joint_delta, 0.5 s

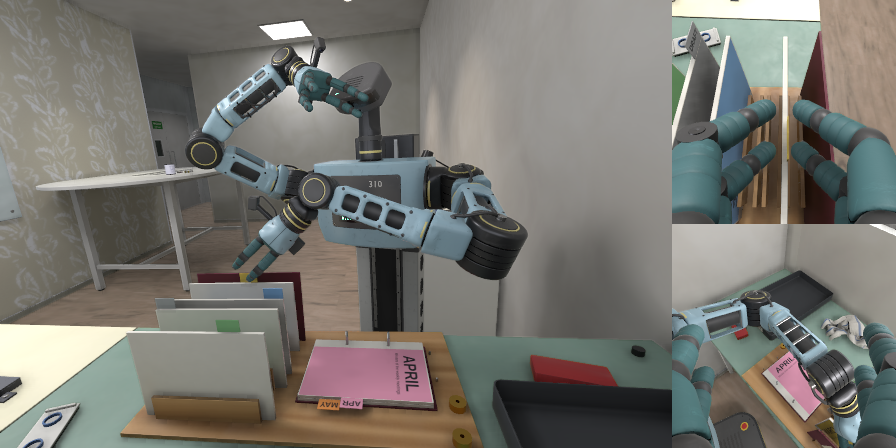R joints 121 39 -43 120 -69 80 -52, 257 1 523, 42 76 -49, 89 -44 9, 112, tips 19 -66 131, 19 66 131, -19 66 131, -19 -66 131. L joints 76 19 -70 111 -112 63 -72, 427 -143 204, 24 -70 -67, -94 -33 0, 11, tips 18 14 131, 19 -14 131, -19 -14 131, -19 14 131. Torso joints 626. Base. Camera 896 298 438, -87 -43 -24, -43 90 -6

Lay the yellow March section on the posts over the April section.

L483487481479482478487501t500501500i500500500m500500501r500500500 B500500500
